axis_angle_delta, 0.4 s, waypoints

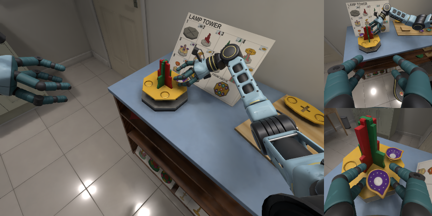R 644 -246 911, 40 71 -57, 87 -49 0, 47, tips 19 -32 131, 19 32 131, -19 32 131, -19 -32 131. L 484 143 1094, 21 -79 -57, -97 -26 0, 63, tips 19 40 131, 19 -40 131, -19 -40 131, -19 40 131. Base. Head -15 49. Camera 129 -21 1347, 63 -17 -76, -27 -96 0

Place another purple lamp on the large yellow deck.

right position: -0.1 -0.2 -0.3; rotation: -0.34 -0.94 -0.02 0.4; gripper: 4.7; thumb: 0.0 0.0 0.1; index: 0.0 0.0 0.0; middle: 0.0 -0.4 -0.1; ring: 0.0 0.3 0.0
left position: 0.0 0.0 0.0; gripper: 6.4; thumb: 0.0 0.0 0.0; index: 0.0 0.0 0.0; middle: 0.0 0.0 0.0; ring: 0.0 0.0 0.0
base: 0.0 0.0 0.0
